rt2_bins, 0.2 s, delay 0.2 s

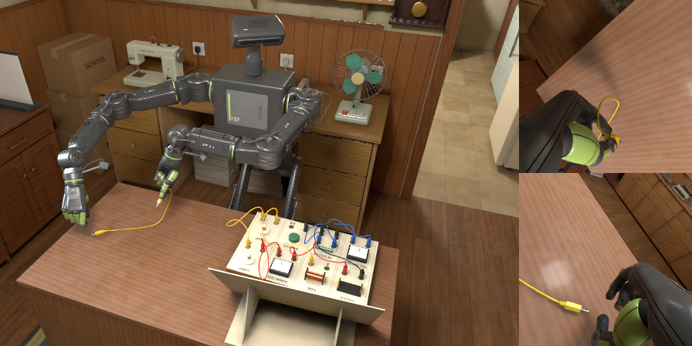R 595 -411 843, -3 0 -100, 87 50 -3, 12, tips 17 28 106, 17 67 108, 6 44 74, -10 40 66, -22 39 59. L 469 -177 927, 75 -15 -64, 65 32 69, 0, tips 15 -37 124, 16 -58 125, 7 -44 63, -10 -42 56, -22 -41 51. Base. Camera 1437 487 1827, -78 -25 -58, -32 95 1

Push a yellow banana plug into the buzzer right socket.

0 128 127 126 128 128 128 221 128 128 128 128 128 128 128 128 128 128 128 128 128 128 128 129 127 130 126 155 174 255 128 128 128 128 128 128 128 128 128 128 128 128 128 128 128 128 128 128
